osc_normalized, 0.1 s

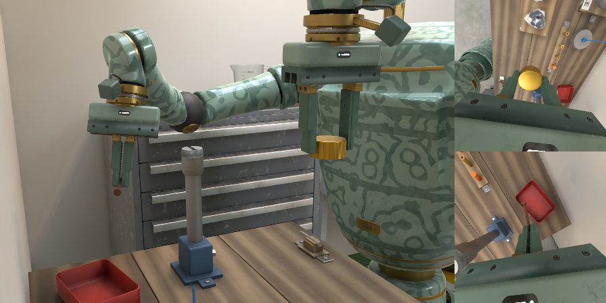R 644 -129 177, 23 20 -95, 86 -49 11, 3. L 499 177 271, 1 -1 -100, 97 -26 1, 44. Base. Camera 940 560 394, -58 -78 -23, -80 60 -1

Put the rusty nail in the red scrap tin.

[0.077, 0.016, -0.110, 0.000, -0.037, -0.078, 1.00, 0.000, 0.000, 0.000, 0.000, 0.000, 0.000, 0.38, 0.000, 0.000, 0.000]
